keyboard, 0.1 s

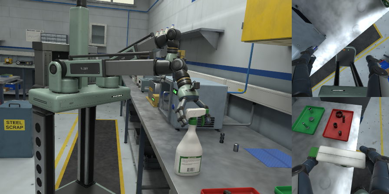R 209 236 804, 26 78 -56, -91 1 -42, 95, tips 0 -56 145, 12 56 146, -12 55 147. L 142 132 1214, 0 100 0, -59 0 -81, 126, tips 0 75 145, 12 -74 147, -12 -74 147. Camera 457, 1 19 98, 100 -7 0

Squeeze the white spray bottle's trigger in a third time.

R> a1 x22 thumb 0 3 0 index 0 -4 0 middle 0 -4 0
